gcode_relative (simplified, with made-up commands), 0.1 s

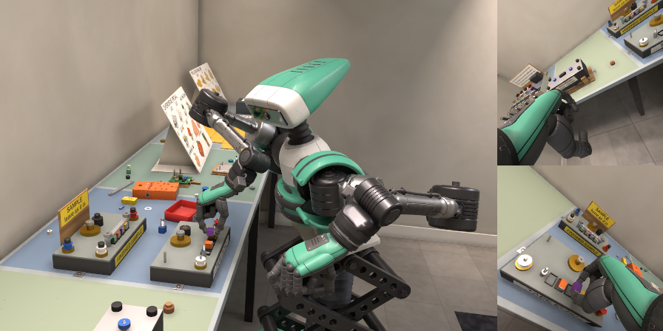R 381 130 84, 0 0 -100, 94 -35 0, 7, tips 15 30 124, 16 60 125, 7 45 63, -10 42 56, -22 42 51. L 283 580 167, 1 0 -100, -99 16 -1, 23, tips 16 -20 107, 17 -73 108, 6 -43 74, -10 -40 66, -22 -39 60. Base. Camera 545 1279 663, -21 -92 -33, -98 20 5

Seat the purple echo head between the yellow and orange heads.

T1 G91 G1 X0.0 Y0.0 Z0.0 A0.0 B0.0 C0.0 S0.0
T2 G91 G1 X0.0 Y0.0 Z0.0 A0.0 B0.0 C0.0 S23.0
